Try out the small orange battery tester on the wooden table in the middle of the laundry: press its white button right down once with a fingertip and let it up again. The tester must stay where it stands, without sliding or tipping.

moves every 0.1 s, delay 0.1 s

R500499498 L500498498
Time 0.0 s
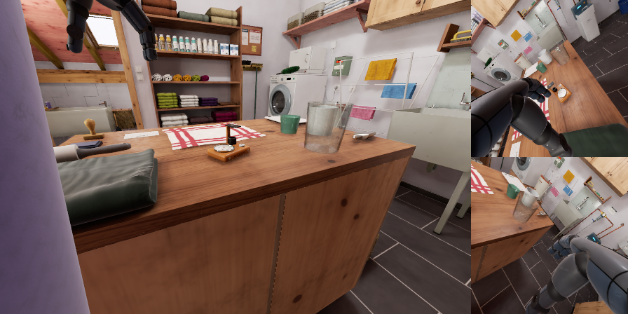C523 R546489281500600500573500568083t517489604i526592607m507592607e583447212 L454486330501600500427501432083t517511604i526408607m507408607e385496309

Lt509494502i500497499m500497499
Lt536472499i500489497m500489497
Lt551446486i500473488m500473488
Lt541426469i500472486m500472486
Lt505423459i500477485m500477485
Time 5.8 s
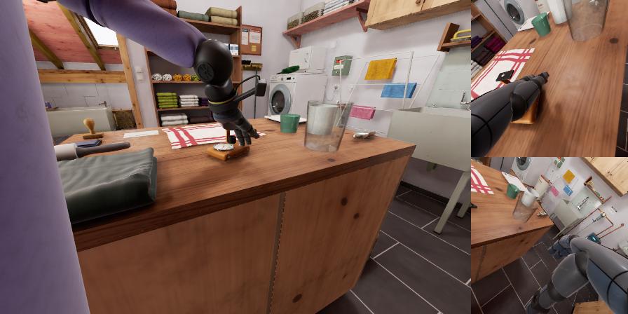C523 R545488281500600499573500568083t517489604i526592607m507592607e583446212 L505537348512596475482477404027t552412563i526369583m507369583e426457333

L501479495m500505505
L503473490m500502502
L505467485m500499500
L507465480m500499499
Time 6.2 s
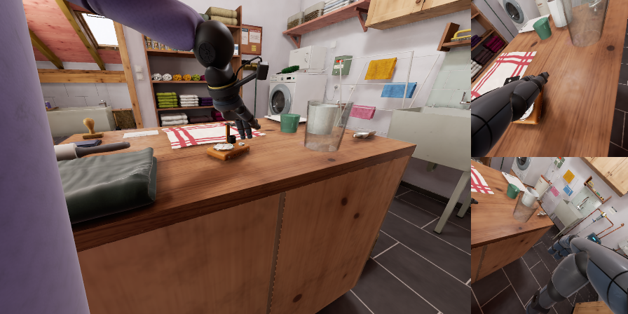C523 R545488281500600499573500568083t517489604i526592607m507592607e583446212 L506528346512596474482476405025t552412563i526372586m507372586e424453331

L507467478m500499499
L507472479
L505480484
L503487489
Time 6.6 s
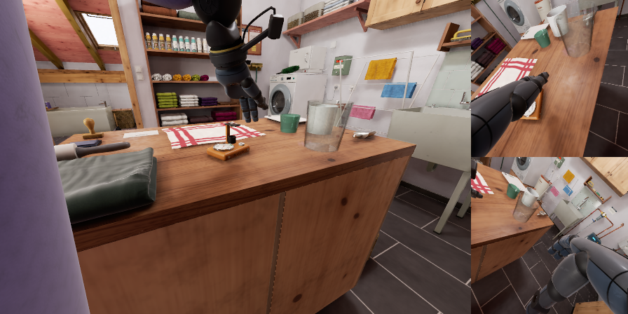C523 R545488281500600499573500568083t517489604i526592607m507592607e583446212 L509516338512596474482476405026t552412563i526370585m507370585e425448329

L502493494
hold
hold
hold
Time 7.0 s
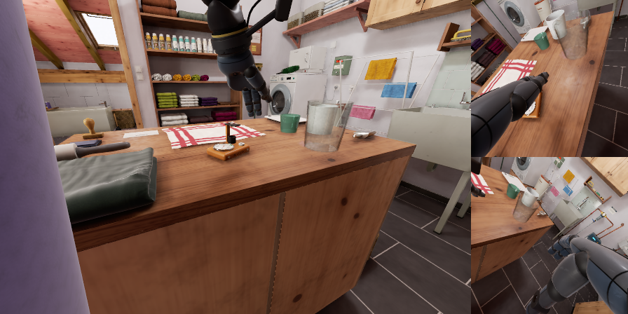C523 R545488281500600499573500568083t517489604i526592607m507592607e583446212 L510513336512596473482476405026t552412563i526370585m507370585e426446329

hold
hold
hold
hold
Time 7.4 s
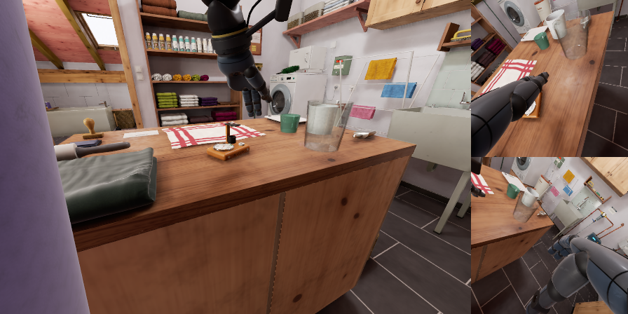C523 R545488281500600499573500568083t517489604i526592607m507592607e583446212 L510513336512596473482476405026t552412563i526370585m507370585e426446329

hold
L500498498
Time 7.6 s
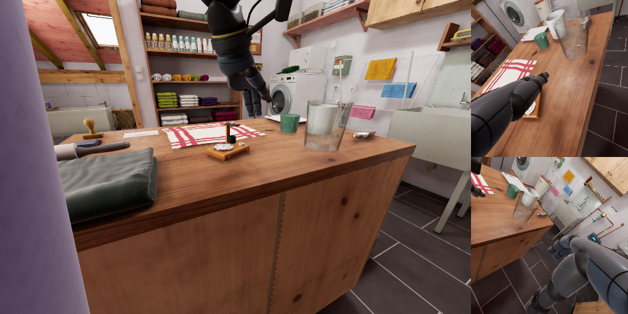C523 R545488281500600499573500568083t517489604i526592607m507592607e583446212 L510513336512596473482476405026t552412563i526370585m507370585e426446329

done
